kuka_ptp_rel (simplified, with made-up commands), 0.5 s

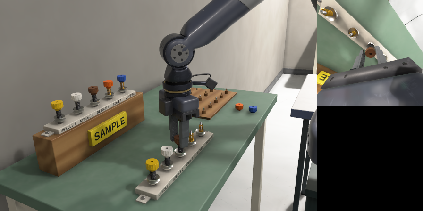R joints -40 47 79 0 54 160, 448 321 63, 0 0 -100, -86 50 0, 33. Torso joints 529. Base. Camera 123 930 410, 50 -80 -35, -86 -51 -5

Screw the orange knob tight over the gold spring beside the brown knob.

PTP_REL {A1 0.54, A2 -4.95, A3 -0.30, A4 0.01, A5 5.31, A6 -12.24}
